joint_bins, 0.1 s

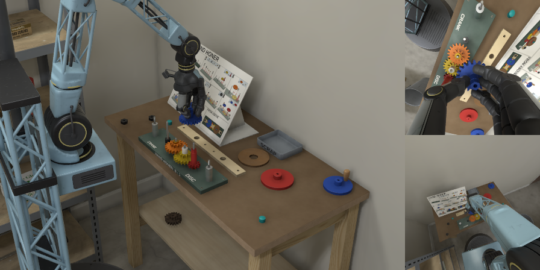R joints 2 8 8 130 0 40 -27, 527 43 189, 5 2 -100, 84 54 6, 15, tips 0 -16 175, 30 9 175, 0 22 179, -30 8 175. Torso joints 494. Base. Camera -333 -1745 1321, 39 76 -53, 89 -46 0

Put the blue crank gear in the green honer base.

122 122 131 132 127 130 146 1 128 127 128 128 128 128 128 128 128 128 128 128 128 128 128 128
